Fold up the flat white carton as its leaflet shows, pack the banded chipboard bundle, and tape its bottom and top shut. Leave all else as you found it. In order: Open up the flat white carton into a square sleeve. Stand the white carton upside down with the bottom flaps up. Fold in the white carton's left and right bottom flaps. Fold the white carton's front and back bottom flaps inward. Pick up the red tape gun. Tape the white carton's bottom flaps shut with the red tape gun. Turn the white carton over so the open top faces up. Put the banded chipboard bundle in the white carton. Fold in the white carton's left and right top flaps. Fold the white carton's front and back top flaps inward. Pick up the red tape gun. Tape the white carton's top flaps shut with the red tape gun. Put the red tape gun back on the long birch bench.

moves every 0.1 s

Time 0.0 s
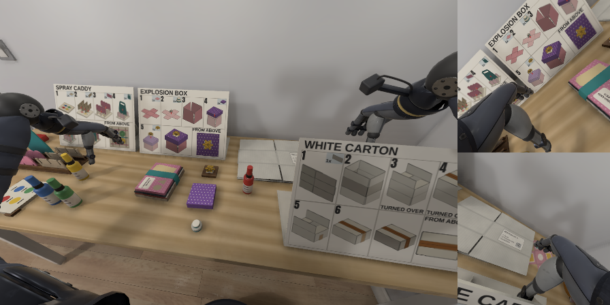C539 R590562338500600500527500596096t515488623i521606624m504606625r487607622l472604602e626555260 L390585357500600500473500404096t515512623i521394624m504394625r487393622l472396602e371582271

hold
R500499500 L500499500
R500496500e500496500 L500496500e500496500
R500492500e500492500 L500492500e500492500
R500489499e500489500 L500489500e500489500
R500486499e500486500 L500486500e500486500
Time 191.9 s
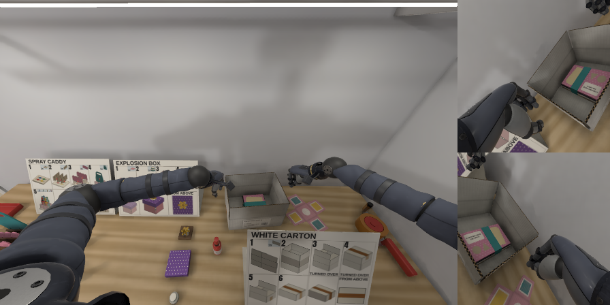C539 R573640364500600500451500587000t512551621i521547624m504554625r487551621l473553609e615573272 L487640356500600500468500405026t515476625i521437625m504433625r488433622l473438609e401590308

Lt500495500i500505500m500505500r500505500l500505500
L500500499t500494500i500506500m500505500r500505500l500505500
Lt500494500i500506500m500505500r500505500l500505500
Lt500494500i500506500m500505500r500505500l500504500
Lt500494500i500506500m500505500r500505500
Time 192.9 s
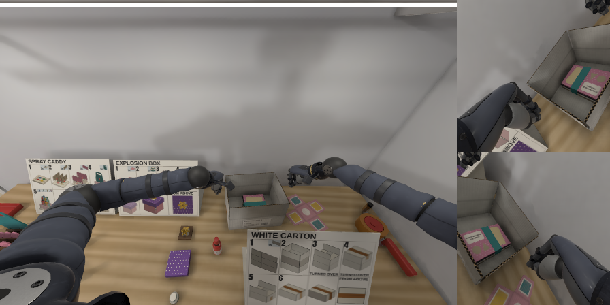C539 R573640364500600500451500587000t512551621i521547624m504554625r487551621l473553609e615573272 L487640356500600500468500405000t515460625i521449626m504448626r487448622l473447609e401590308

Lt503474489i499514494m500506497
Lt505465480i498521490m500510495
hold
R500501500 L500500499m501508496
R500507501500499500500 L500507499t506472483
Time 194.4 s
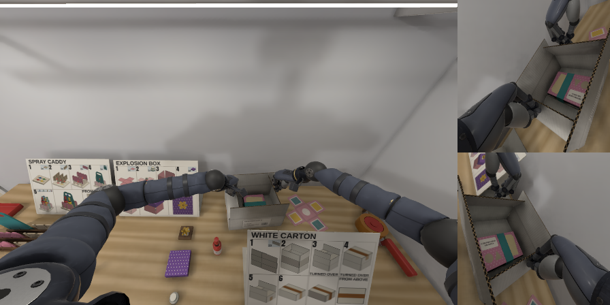C539 R557649364500600500434500575000t512551621i521547624m504554625r487551621l473553609e607579278 L504649357500600500452500412000t514451622i523450625m505450624r487449622l473447609e414596313

R478513496500490501500 L521512501501510499500e514502505
R481516496501490502500 L518515501502510498500i497519490
R484519497502489503500 L515518500503510498500t507473484
R487522497503489503500 L512521499503510497500
R490523497503490504500 L509523499503511497500
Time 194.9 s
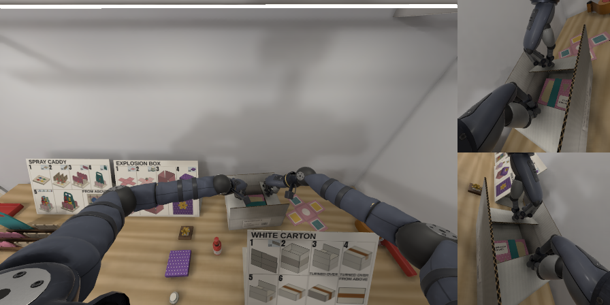C539 R548657363497600503420496560000t512551621i521547624m504554625r487551621l473553609e601587280 L513658358503600503437504423000t512450621i521451625m503449624r487449622l473447609e419599314

R494524497502490504500 L505524500504510497500
R497525498502491504500 L503524500504509496500
R499523499502493503500 L501521500503507497500
R500518499501495503500 L499516500502504498500
R501511499 L499510500501502499500
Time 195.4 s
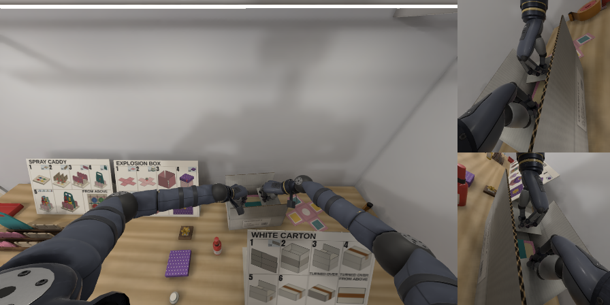C539 R546668362489599506413488548000t512551621i521547624m504553625r487551621l473553609e593597279 L515668358509599508426512434000t513450621i521450625m503450624r487449622l473447609e420602311

R501506499500499500500 Lt507474484m502508496
L499502500
R502503499500500500500 Lr500499500
hold
R501502500
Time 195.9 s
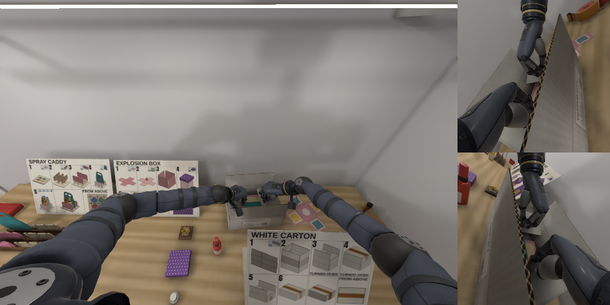C539 R545669362489599507413487547000t512551621i521547624m504554625r487550621l473553609e593598279 L515669358509599509426513434000t513450621i521450625m504449624r488449621l473447609e419603311

R503493500499501498500e507491502 L497493500498500501500
R506482500498503497500 L494481500497500502500
R509466501496504495500 L492465502496499504500
R510455501495505494500 L492454501495500506500e493469516
R508453500496507494500 L497454503496504506500
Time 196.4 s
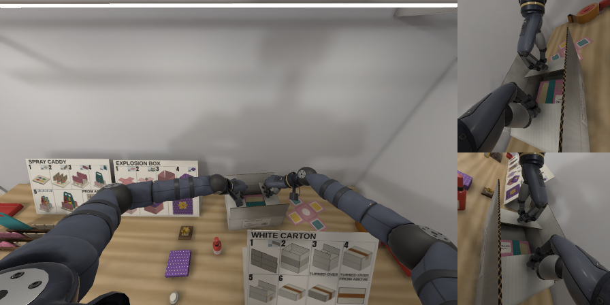C539 R549655362496600502415495552000t512551621i521547624m504554625r487550621l473553609e600587280 L512655358504600503425505434000t513450621i521450625m504449624r488449621l473447609e416594315

R506460497497509496500 L504461506497509504500
R503468495499510498500e517474497 L511469509498513502500
R502474495499510500500e515477495 L515476511499516501500
R501477494499511500500 L518480511499518500500
R501478493500511500500 L519481512500518500500
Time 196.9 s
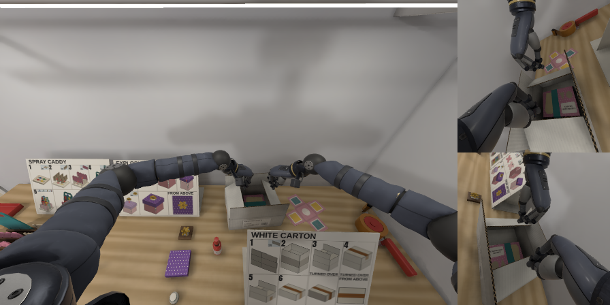C539 R551638360500600500426500567000t512551621i521547624m504554625r487550621l473553609e609573278 L517639362500600500411500455000t513450621i521450625m504449624r488449621l473447609e422583322

R499481494500509500500 L517484510500516500500
R500486496500507500500 L512488507500512500500
R500492498500504500500 L506493504500506500500
hold
L500500500
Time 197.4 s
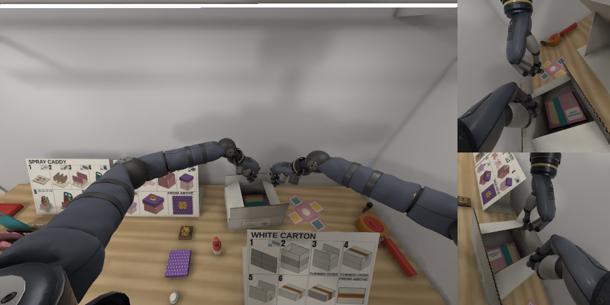C539 R551632358500600500434500575000t512551621i521547624m504554625r487550621l473553609e612569277 L523634366500600500404500471000t513450621i521450625m504449624r488449621l473447609e429580325

hold
Lt505477487i498516493m500507497
Lt505483492i499510496m500506497
Lt503508503i501480502m500486502r499490502l498497501
Lt500548505i501449498m498455501r497463503l494481502
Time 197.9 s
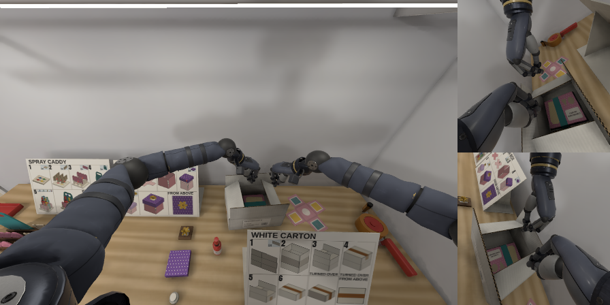C539 R551632358500600500434500575000t512551621i521547624m504554625r487550621l473553609e612569277 L523634366500600500404500471000t515452622i523440627m503442625r487443623l472445610e429580325

Lt501574494i502429484m497431489r497438493l492456496
Lt499569486i499445482m501441484r500437483l495441482
Lt499542483i497473486r503460483l502450474
Lt500520487i497489492
Lt503509493i499494495m501493495r501492494
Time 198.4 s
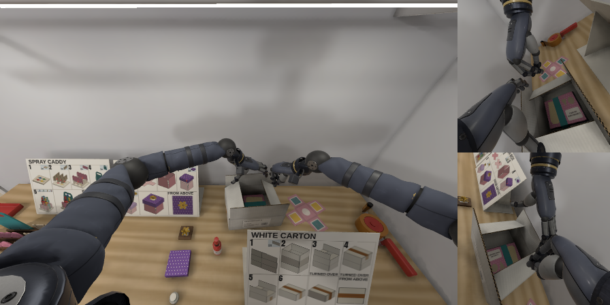C539 R551632358500600500434500575000t512551621i521547624m504554625r487550621l473553609e612569277 L523634366500600500404500471096t514533609i521373609m504374611r487374608l468378587e429580325

Li500496497r500495496l501496495
R500500499 L500500500500501500500t501502498
R497501495499503500500 L501503500
R494502490499507500500 L502506500500502500500t500501499
R489503483498511499500 L503510501500503500500
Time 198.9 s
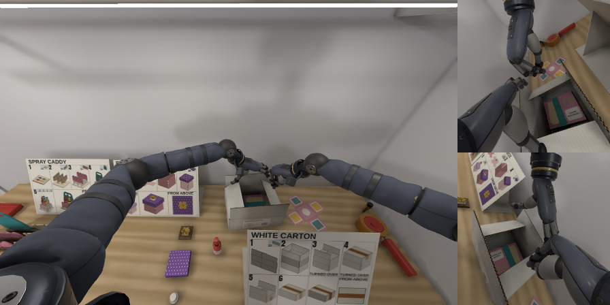C539 R549632355500600499439501579000t512551621i521547624m504554625r487550621l473553609e613568276 L524636366500600500404500474096t515536606i521370607m504369608r487369604l469375583e429581325

R485504477497514498500 L504512502500504500500
R483505474496516498500 L505514502500504500500
R483505474496517499500e499500501 L505515502500504500500
R484505474496517499500e497501503 L505515502501504500500
R484504475497517498500 L505515501500504500500
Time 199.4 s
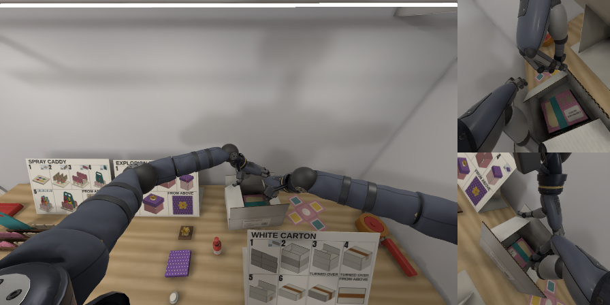C539 R540635341502600492466508594000t512551621i521547624m504554625r487550621l473553609e613568276 L526644367500600500402500481096t515536606i521370607m504369608r487369604l469375583e434585325

R483504475497517498500 L504515501500504500500
R483505475496517499500 L504515501500505500500
R486506480496514499500 L503516501500504500500
R489506487496511499500 L503518501500503500500
R494505494497506499500 L503520501
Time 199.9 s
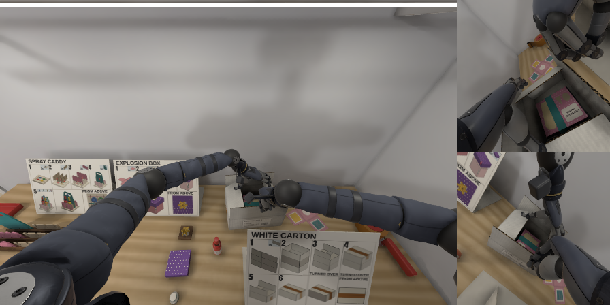C539 R533637330501599485491515599000t512551621i521547624m504554625r487550621l473553609e608572279 L528653368500600499401500488096t515536606i521370607m504369608r487369604l469375583e440590324

R497505499497502500500 L502522501
R499505502497500500500 L501523500e507508496
R499505503498500500500 L500522500e506507496
R500505504498500499500 L500523499e507509495
R499505504498500499500 L500524500m500501501
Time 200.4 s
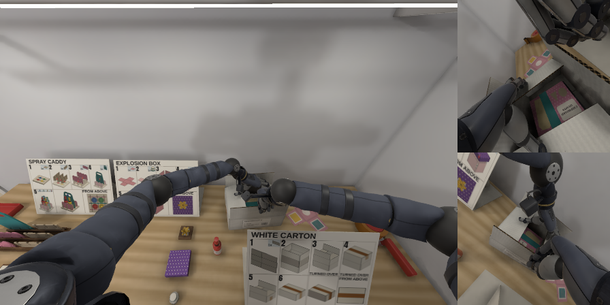C539 R532640332502598481492519598000t512551621i521547624m504554625r487550621l473553609e606573281 L529665368500600500401500488096t515537606i521370607m504369607r487369604l469375583e444595322

R500504504498500500500 L500520500
R500503503 L499516500i500501500
R500502503499500500500 L499511500
hold
L499504500500500500500m499502501
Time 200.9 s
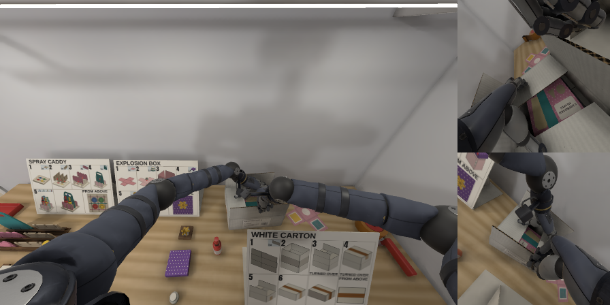C539 R532641333502598479492521597000t512551621i521547624m504554625r487550621l473553609e605574282 L529669368500600500401500488096t515537606i521371607m505369608r487369604l469375583e447597320

hold
hold
Lm499502502
hold
R501500501
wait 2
R500501501 L498504500t499499501
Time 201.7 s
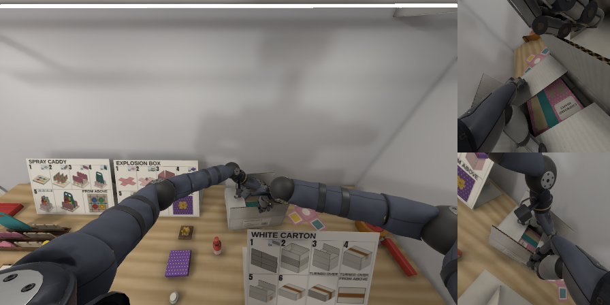C539 R532641333502598479492521597000t512551621i521547624m504554625r487550621l473553609e605574282 L529669368501600500401501488096t515537606i521371607m504369608r487369604l469375583e447598320

R500503504
R500506507
R499508509
R499509509
R500508509 Lm499503502
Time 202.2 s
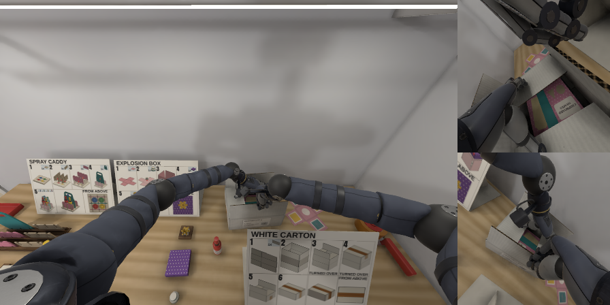C539 R532642337502598480492520598000t512551621i521547624m504553624r487550621l473553609e603574284 L529669369501600501401501488096t515536606i521371607m504369608r487369604l469375583e447598321

R500508510
R500508511
R500508510 Lm500503502
R500508510
R500508511
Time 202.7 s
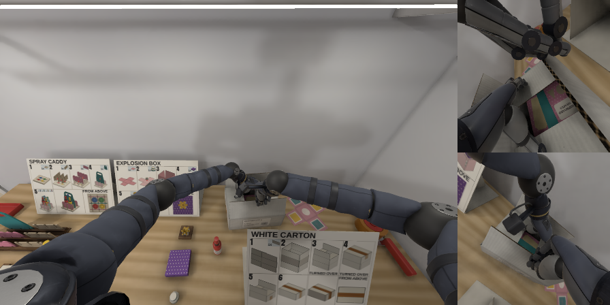C539 R532643342502598480492520598000t512551621i521547624m504553624r487550621l473553609e601575285 L529669368501600501401501488096t515536606i521371607m504369608r487369604l469375583e447598320

R500508511 Lt501499500
R500508510 Lm500504502
R500508510 Lt501499501
R500507510
R500506507
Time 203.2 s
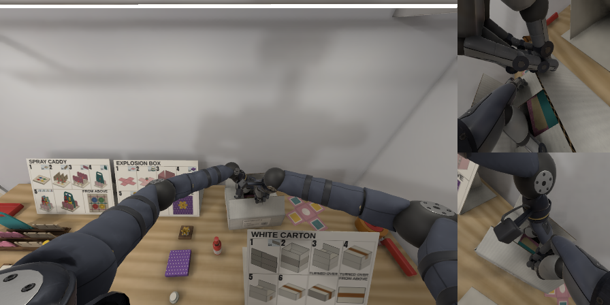C539 R531646347502598479492521597000t512551621i521547624m504553625r487550621l473553609e598576287 L529669368501600500401501488096t515536606i521371607m504369608r487369604l469375583e447598320

R500504504
hold
hold
R500505502504500501500
R500508503508500501500
R500512503512500501500
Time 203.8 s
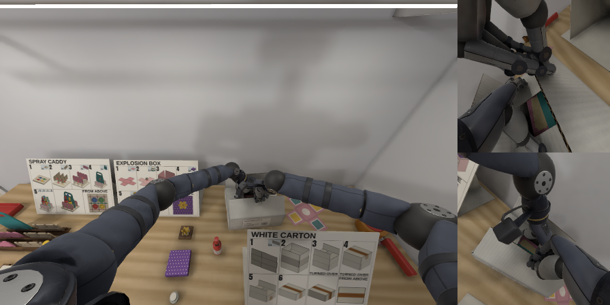C539 R531646347501599484492516598000t512551621i521547624m504553625r487550621l473553609e598578286 L529669368501600500401501488096t515537606i521371607m504369608r487369604l469375583e447598320

R500516503514500501500 Lm500504503
R500523501509500501500
R500529499
R500526498e497511497
R501519497e498507498 Lt500499501
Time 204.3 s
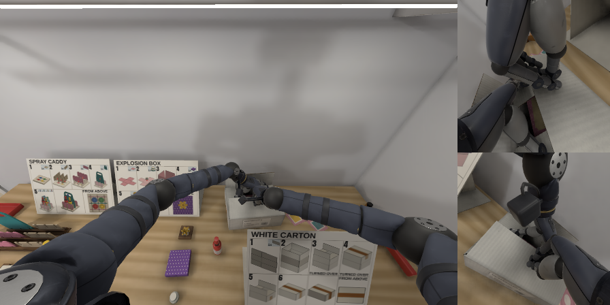C539 R531656349500600500492500600000t512551621i521547624m504554625r487550621l473553609e599585283 L529669368501600500401501488096t515536606i521371607m504369608r487369604l469375583e447598320

R501512497e500505498
R501508498e500503499
hold
Lm500505502
L498502500
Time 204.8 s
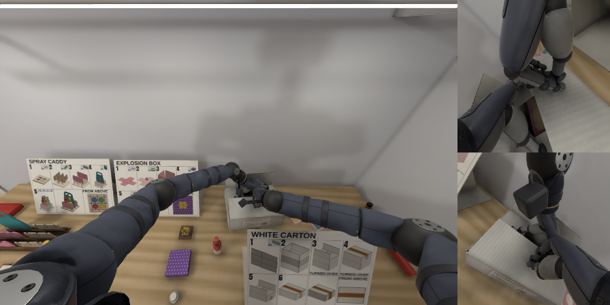C539 R531658348500600500491500600000t512551621i521547624m504553624r487550621l473553609e599586282 L529669368501600500401501488096t515536606i521371607m504370608r487369604l469375583e447598320

L498494500
L498482501
R501505500 L498467503m500503501
R501505501500500500500 L499454506500500501500m500497499e488475511
R501507501 L498451509t500501499m500496498
